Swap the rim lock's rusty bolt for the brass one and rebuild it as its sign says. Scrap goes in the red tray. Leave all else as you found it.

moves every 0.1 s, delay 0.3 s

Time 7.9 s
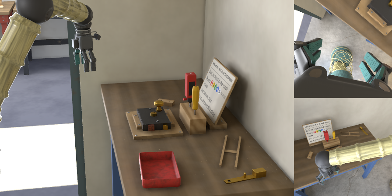C521 R437650733500600500543500410112e414564619

hold
B504500501
B514500504
B527500507
B540500510
B550501513
B556501516
B560501515
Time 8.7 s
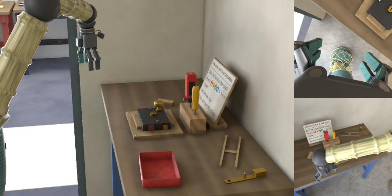C521 R443650739500600500544500410112e420564622

B560501515
B556501514
B550501512
B540500510
B528500507
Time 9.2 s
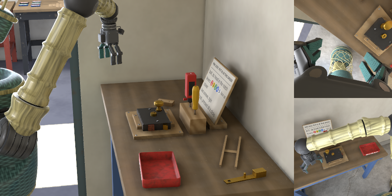C521 R464651761500600500550500413112e447564643

B514500504
hold
hold
hold
hold
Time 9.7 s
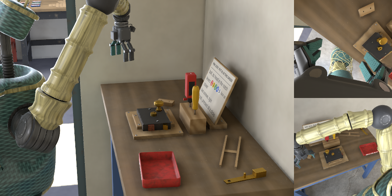C521 R475651772500600500552500414112e464564656

R505504493502502496460
R509508485503504491460
R514513477505505487460
R518517473506507484469e470481478
R521519469507508482500
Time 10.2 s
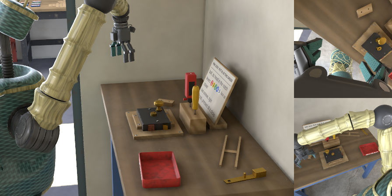C521 R476652770504600502550499413109e462563654

R522519467507508481500e462483483
R522519466507508480500e474488483
R522520466507508480500e482492486
R522520467507509481500e484494492
R521519467507509481500e487496498
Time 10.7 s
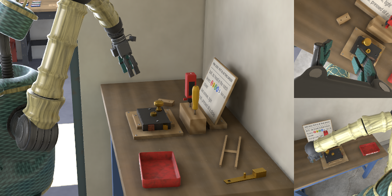C521 R487662754536593510537496407070e446554644

R522520468506508481500e494499503
R522523471506507482500e508504508
R521525480505506487500e529510509
R518524490503504492500e542515507
R514519497e532513508
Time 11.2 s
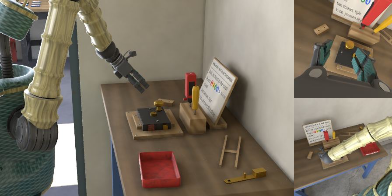C521 R499673735568572513521498402070e439551640

R508513500e515507508
R502505501e505503505
hold
hold
R500500500
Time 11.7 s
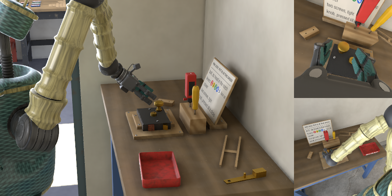C521 R506683731575565512516500401070e454557644

hold
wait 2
R508506501500501499500
R516513502
R519516503500501500500
R517513501
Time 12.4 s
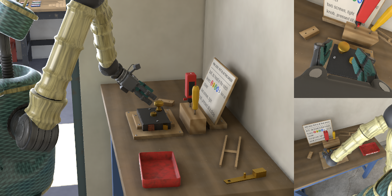C521 R507683732576564512516500401070e454557644

R511509501
R508506501
R504503501
hold
R499500500
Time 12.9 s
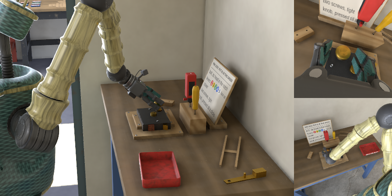C521 R515690732576564511515500401070e460561650

R499500500500500500460
R500500500500500500460
R500500500500500500460
R500500500500500500460
R500500501500500500490
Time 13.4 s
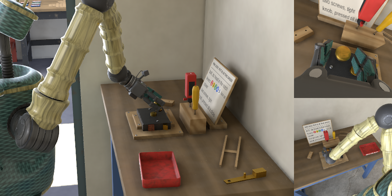C521 R516691733576564511515500401060e461561650

R500500501500500500490
R500500501500500500490
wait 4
R500496501
R499491501
R499487501
R499483501
R499485500e497496489
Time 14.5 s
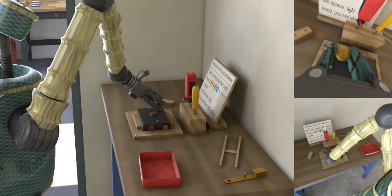C521 R516691732576565511515500401042e461561650

R501482500
R501476498
R500473494500500502500
R502482478499500510500e510498453
R505494461498500517500e526507435
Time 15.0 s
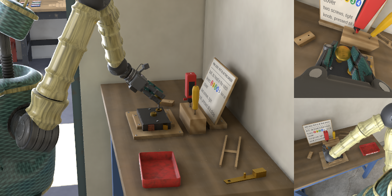C521 R516682732576564511515500401042e458559645

R508502451497500521500e534515426
R507506450496500522500e537523426
R506506451496500523500e537529428
R507506450496501523500e534534431
R507507449496501523500e530538436
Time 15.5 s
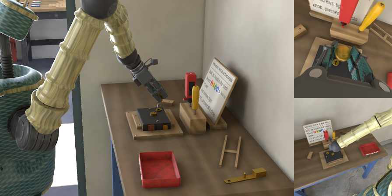C521 R518676715557582509515500401042e465560617

R507508449496500522500e526540441
R507507450496500522500e522540447
R506509451495500523500e519539456
R505517460495500524500e522537472
R504526471495500524500
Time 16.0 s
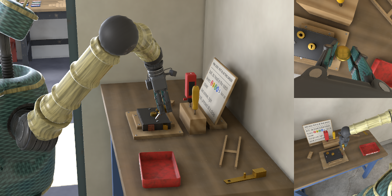C521 R521680687518598504515501401042e482579579

R503531484496500521500
R502531494496500517500
R501524499497500512500e520516511
R500516501499500507500
R499507500500500504500
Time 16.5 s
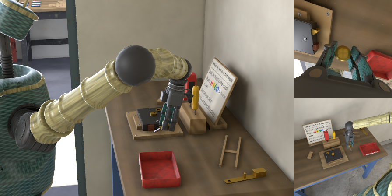C521 R524692671476597497515501401042e494597566

hold
R500499500
hold
hold
hold
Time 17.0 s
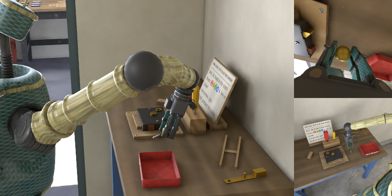C521 R524698671466594495515500401042e500602569

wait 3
R500499501
hold
R499499501
hold
hold
R499505500
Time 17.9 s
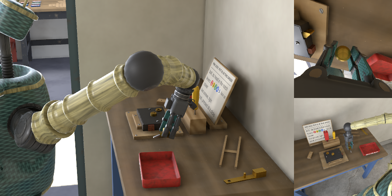C521 R524698671466594495515500401042e500602569

R499511500
R499513500500499499500
R499511501
R499508501
R499506500
hold
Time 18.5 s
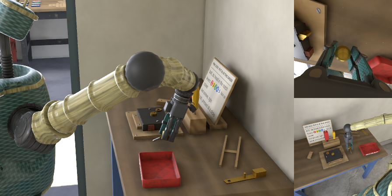C521 R524702671467594495515500401042e501603570

R500501500500500500520
hold
hold
hold
hold
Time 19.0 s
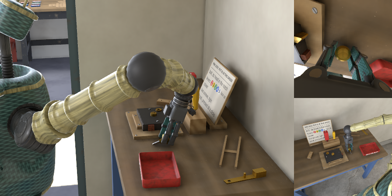C521 R523705671467594495516500401045e502603571

hold
R499488501e497499496
R499476501e494496494
R499469500e491492495
R499468501e490490497
R500466505500500499500e490488500
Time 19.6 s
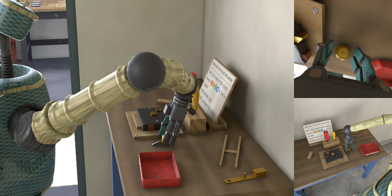C521 R523704671467594495515500401062e501603570

R501464509500500498500e491486504
R502462517500500496500e491483510
R503462525501500494500e491479518
R505464537501500492500e492475528
R506469547501500489508e493473538
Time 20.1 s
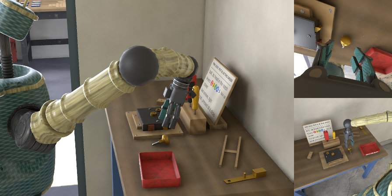C521 R524685673468595496515501401062e496598569

R508475556502500487500e492473546
R509478560503500485500e491474550
R508479561503500485500e490477550
R508480558503500486500e490480549
R507484549502500488500e490484542
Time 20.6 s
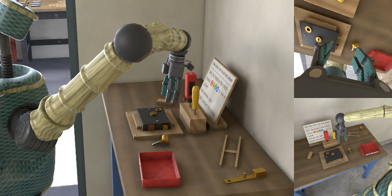C521 R527667694486599497516500401070e492584587

R505488539502500490500e491488533
R504492526502500493500
R503494516502500495500
R502497509
R501499504
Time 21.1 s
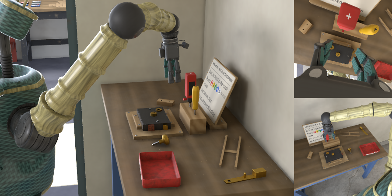C521 R531657723509600500515499401070e487574612

R500500502
hold
hold
R500499500500500499500
hold
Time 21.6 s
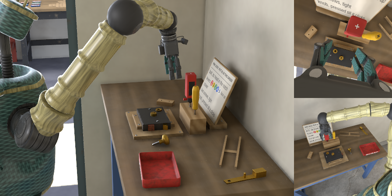C521 R532656728513599502515500401070e485573616

hold
hold
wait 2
R499510498501500497460
R499520496501500494460
R498527495501500492460e495497499
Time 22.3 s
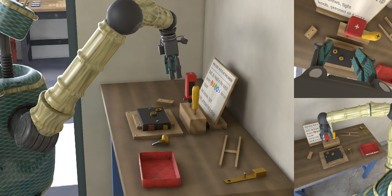C521 R533655728514599502515500401070e485572616

R498531495502500491460e494496501
R499533495502500491500e492494505
R500532495501500492500e493495509
R503530498501501494500e499499511
R507527500
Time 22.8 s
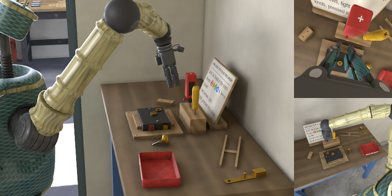C521 R532667726525597504515500401011e482571616

R509521501
R509514501
R508508501
R508504501
R507502501
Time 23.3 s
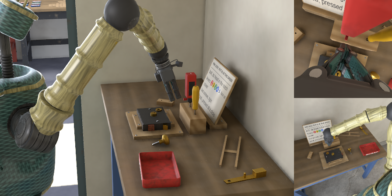C521 R535682725534594505514500401000e483571621

R505502501
R503502501
hold
hold
hold
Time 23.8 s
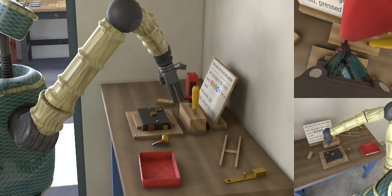C521 R539685725534594505514500401000e485572623

hold
R494491499e497498495
R488481498e493494490
R486472498499498501500e492494486
R489466500499497503500e495497484
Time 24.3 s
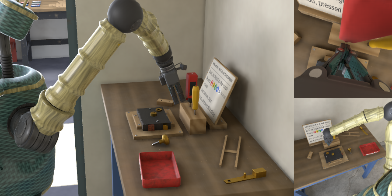C521 R539685725534594505514500401000e485572623

R495459503498495507500e503504483
R501453505497492510540e511509485
R505456505497488510540e515512489
R508464504497484509540e516513494
R511475503496478508540e520517497
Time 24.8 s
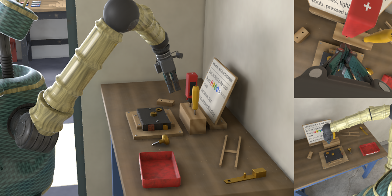C521 R533669725529596505519499402000e483571616

R515483503496472506536e523520499
R517491502496469504500e524521500
R517496501496467503500e522521501
R516498501496466502500e521521502
R517500501496466502500e520521504
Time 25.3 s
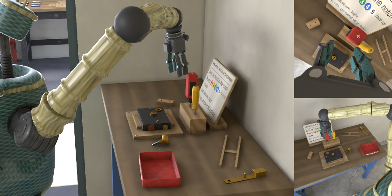C521 R538652727511599505553498415067e492579612

R517502500497467502500e518520505
R516505500497467502500e517519505
R514511500497469502500e516518506
R511517501497472502500e515518505
R507525500498479501500
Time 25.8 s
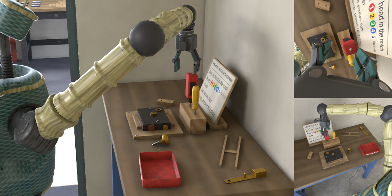C521 R548651727503600503593498464075e504590613

R503530500500487500495
R500529500500492499500
R499523500500494499500
R499515501500496500500
R500508500500498500460
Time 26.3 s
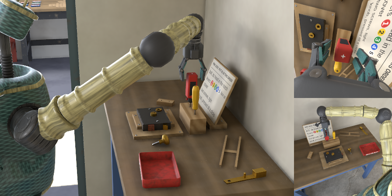C521 R553662727500600500600500509074e511599615

R499503500500500500460e503505498
R499500500500500500460e502504498
R500500500500500500460
R500500500500500500490
R500500500500500500490
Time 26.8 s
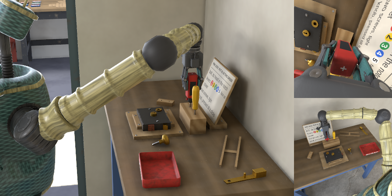C521 R553670727500600499599500515042e513602614

R500500500500500500490
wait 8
R500489500
R500477500
R500467500
R499464500e493490502
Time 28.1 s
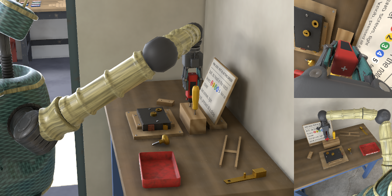C521 R553669727500600500599500515042e513603614

R499464501e494491502
R498465500
R486468498
R473474494
R460484487500500499500e488488478
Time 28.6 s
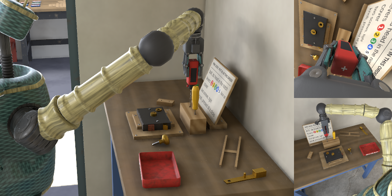C521 R553652727500600500599500515042e510598615

R451494479e488491468
R450499470500500500500e487493460
R454499463500500500500e487496456
R459504461e489500456
R465511464e492504460
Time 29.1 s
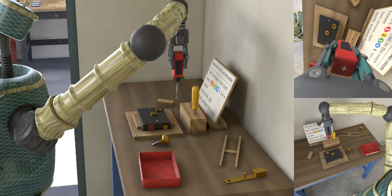C521 R534643720502600500599498515042e503591606

R476521475e498508472
R486527486499500500500e502509485
R494525495
R498516499
R499506500
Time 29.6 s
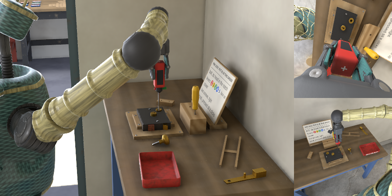C521 R516650703502600500599498515042e498592585

R499501500
hold
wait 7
R500500499
R500501497
R500501497
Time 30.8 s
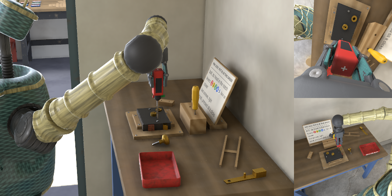C521 R515657702502600499599498515042e499594583

R499502499
R499503500
R500503501
R500503500
R500503500
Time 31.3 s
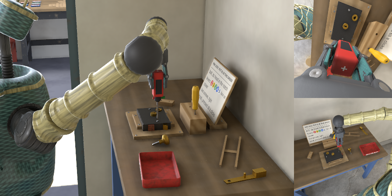C521 R515658701502600499599498515042e500594582

R500502500500501500500
R500499500500500500500
hold
hold
hold
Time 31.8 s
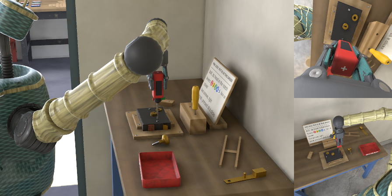C521 R515659701502600500599498515042e500595582

hold
hold
hold
R500502500
R500503500
R500505501
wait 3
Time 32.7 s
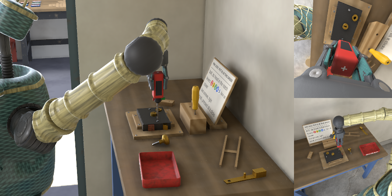C521 R515659701502600500599498515042e500595582

hold
hold
hold
R500505500
hold
